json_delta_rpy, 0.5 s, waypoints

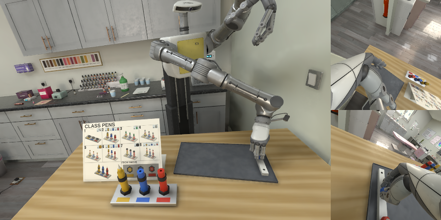R 738 -87 39, 0 0 -100, 41 -91 0, 10, tips 16 36 133, 26 62 135, 7 62 135, -11 43 68. L 693 -204 586, -43 -54 -73, -79 -17 59, 104, tips 9 10 133, 25 -112 135, 6 -113 135, -11 -113 131. Base. Camera 1109 -708 593, -83 38 -40, 46 88 -12

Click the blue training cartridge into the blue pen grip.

{"right": {"position": {"x": -8.4, "y": -31.9, "z": 40.7}, "grip": 0.00, "thumb": {"thumb_x": -0.1, "thumb_y": 15.7, "thumb_z": -4.8}, "index": {"index_x": -2.1, "index_y": -8.9, "index_z": -3.0}, "middle": {"middle_x": -0.5, "middle_y": -7.1, "middle_z": -3.1}, "ring": {"ring_x": 0.0, "ring_y": 1.3, "ring_z": -6.0}}, "left": {"position": {"x": -0.1, "y": 0.7, "z": 0.2}}}
